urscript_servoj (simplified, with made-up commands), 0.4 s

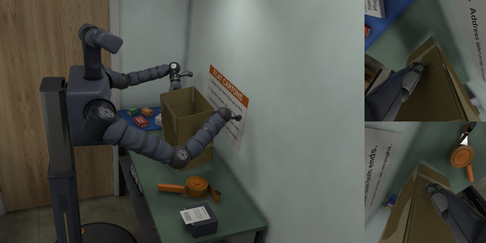R joints 63 13 -50 69 92 -86 132, 578 71 300, -14 98 -15, -13 -16 -98, 29, tips 55 104 74, 27 143 96, 4 153 102, -18 143 99, -39 121 88. L joints 36 55 -18 85 104 -98 118, 518 295 295, 11 -98 -14, 15 -12 98, 29, tips 55 -104 74, 27 -143 97, 4 -154 102, -17 -145 97, -39 -120 88. Torso joints 770. Base. Camera 75 -1348 1153, 23 84 -50, 97 -22 8
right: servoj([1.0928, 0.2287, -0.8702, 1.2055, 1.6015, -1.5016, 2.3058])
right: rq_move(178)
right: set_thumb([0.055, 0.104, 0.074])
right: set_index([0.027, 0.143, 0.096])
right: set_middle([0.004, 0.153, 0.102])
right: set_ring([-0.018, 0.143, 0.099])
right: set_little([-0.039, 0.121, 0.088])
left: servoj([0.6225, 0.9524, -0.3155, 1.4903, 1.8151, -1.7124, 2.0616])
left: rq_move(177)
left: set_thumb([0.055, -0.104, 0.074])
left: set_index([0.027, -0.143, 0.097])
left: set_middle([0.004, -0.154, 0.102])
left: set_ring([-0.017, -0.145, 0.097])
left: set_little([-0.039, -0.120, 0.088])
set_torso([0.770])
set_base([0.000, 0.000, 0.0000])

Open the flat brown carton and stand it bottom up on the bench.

right: servoj([1.1051, 0.1376, -0.8614, 0.9305, 1.6660, -1.5557, 2.2112])
right: rq_move(218)
right: set_thumb([0.056, 0.105, 0.074])
right: set_middle([0.004, 0.142, 0.112])
right: set_ring([-0.018, 0.137, 0.105])
right: set_little([-0.040, 0.123, 0.085])
left: servoj([0.7163, 0.8530, -0.4035, 1.2930, 1.8026, -1.7891, 2.0581])
left: rq_move(216)
left: set_index([0.027, -0.139, 0.102])
left: set_middle([0.005, -0.144, 0.112])
left: set_little([-0.040, -0.123, 0.085])
set_base([0.000, 0.000, -0.0004])
